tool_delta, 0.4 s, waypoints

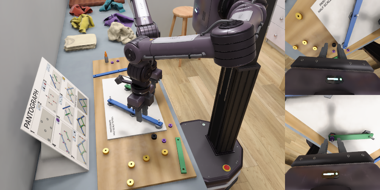R 10 691 881, 0 100 0, -83 0 55, 31. L -23 635 651, 0 100 0, 53 0 85, 30. Base. Camera 1541, -2 63 77, 100 3 0

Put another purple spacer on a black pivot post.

R476554452500500511500 L466547500500500473500 B500500500
